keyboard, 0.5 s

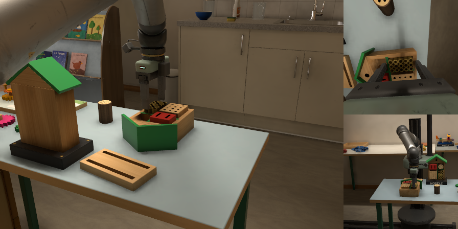R -52 290 877, 0 100 0, 45 0 89, 81. Camera 376, 0 36 93, 100 0 0

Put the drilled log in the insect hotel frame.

> a106 r24 w33 e10 x29
